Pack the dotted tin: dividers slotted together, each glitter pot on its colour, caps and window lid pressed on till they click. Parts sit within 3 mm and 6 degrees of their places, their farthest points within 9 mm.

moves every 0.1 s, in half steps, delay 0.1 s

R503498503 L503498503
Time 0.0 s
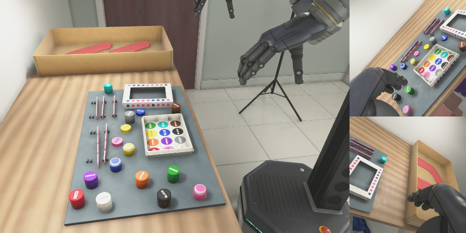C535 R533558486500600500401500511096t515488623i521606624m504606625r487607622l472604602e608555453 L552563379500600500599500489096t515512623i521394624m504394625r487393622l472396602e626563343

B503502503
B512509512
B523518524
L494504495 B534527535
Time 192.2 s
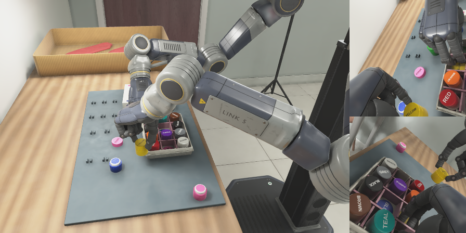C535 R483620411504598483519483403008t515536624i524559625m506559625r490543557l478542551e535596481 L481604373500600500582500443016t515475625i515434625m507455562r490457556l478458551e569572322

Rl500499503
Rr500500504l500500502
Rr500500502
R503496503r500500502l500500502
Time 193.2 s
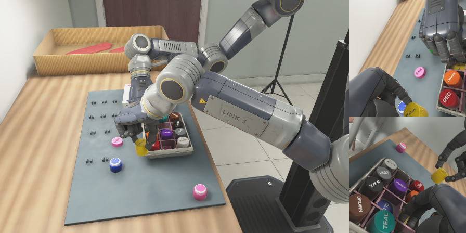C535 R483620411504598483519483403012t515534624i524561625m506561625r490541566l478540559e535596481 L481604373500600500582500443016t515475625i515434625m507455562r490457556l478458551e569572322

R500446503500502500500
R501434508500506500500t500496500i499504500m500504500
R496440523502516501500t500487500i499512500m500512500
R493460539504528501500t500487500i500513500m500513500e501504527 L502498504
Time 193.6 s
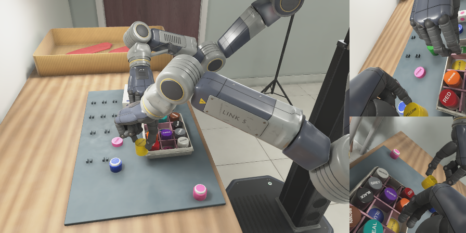C535 R483609411504598483517483403013t515533624i524561625m506561625r490541566l479539560e533594481 L481604373500600500582500443016t515475625i515434625m507455562r490457556l478458551e569572322

R493478546506532500500 L503498515
R491488548506534500500 L503498531e488494505
R490490546506534500500i500501500 L506498552e481494510
R490492546506534500500 L508498572e472496518
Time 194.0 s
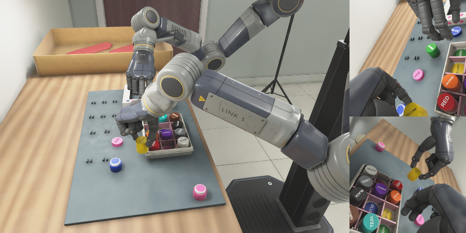C535 R481604420500599486495486401038t515521624i524574625m506574625r490541566l479539560e535596486 L481604376500600500582500443016t515475625i515434625m507455562r490457556l478458551e568572323

R490492546507532498500 L508498587e465500526
R491492545507532498500 L508498593e460500532
R490492546506534500500 L509502589e460496532
R490492546506534500500 L509506576
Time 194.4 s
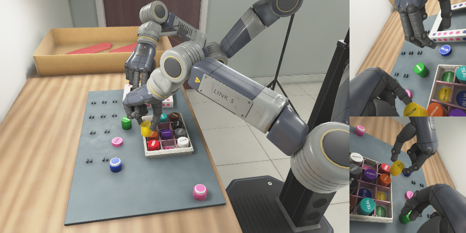C535 R478602430498600491470491405039t515520624i524574625m506574625r490541566l479539560e538598490 L483604393500600500582500443016t515475625i515434625m507455562r490457556l478458551e561571328

R491490545507532498500 L507510550
R490490543507532498500 L504514527501500498500
R490492543505534497500 L502510510
R491492542505532497500
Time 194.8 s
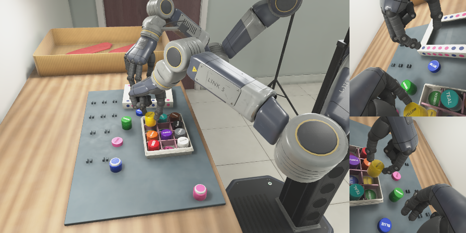C535 R475600441498600496447496416039t515520624i524574625m506574625r490541566l479539560e540600493 L484606405500600500582500443016t515475625i515434625m507455562r490457556l478458551e556572332

R492492535505526497500
R495494525504518498500
R498496514501510498500
hold
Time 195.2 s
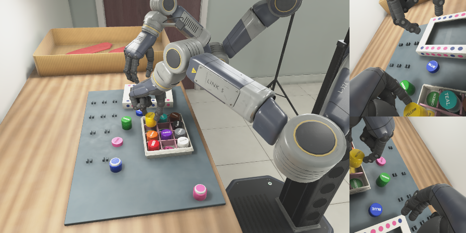C535 R474599448500600500431500428039t515520624i524574625m506574625r490541566l479539560e540600494 L484607405501600500582500443016t515475625i515434625m507455562r490457556l478458551e556572333

hold
hold
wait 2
R503500497
hold
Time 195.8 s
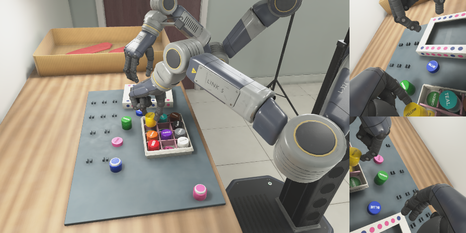C535 R473599449500600500430500429039t515520624i524574625m506574625r490541566l479539560e540600494 L484607405501600500582500443016t515475625i515434625m507455562r490457556l478458551e556572333

hold
hold
L500512500
L500526500
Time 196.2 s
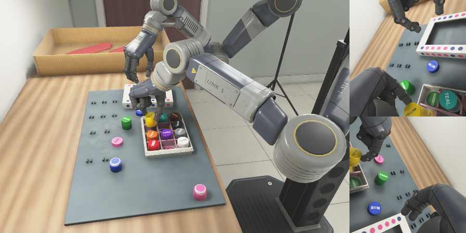C535 R473599449500600500430500429039t515520624i524574625m506574625r490541566l479539560e540600494 L484607405500600500582500443016t515475625i515434625m507455562r490457556l478458551e556572333

L502532501
L502530501t500491498i501507498
L502522501t500497499i500503499
L503512500t500501500i500499500
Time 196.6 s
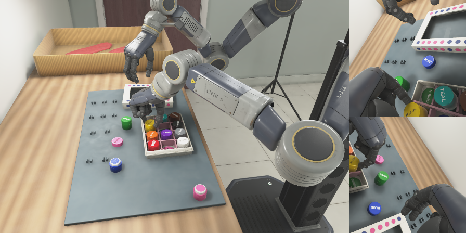C535 R473599449500600500430500429039t515520624i524574625m506574625r490541566l479539560e540600494 L484614405501600500582500443016t515475624i515433625m507455562r490457556l478458551e557575333

Lt500503500i500498500
L501500498t500503500i500497500
Lt500504500i500496500
Lt500504500i500495500m500501505r500502504l501502503
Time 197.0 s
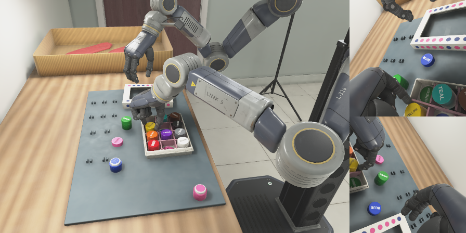C535 R473599449500600500430500429039t515520624i524574625m506574625r490541566l479539560e540600494 L484615405501600500582500443020t515478624i515430625m507455562r490457556l478458551e558576334

L502498501m500502507l500501503
L502496501t500501500m500501508r500502507l500501504
L499484502m500501507r500500504l500501502
L492474506r500500503l501502504e485480503
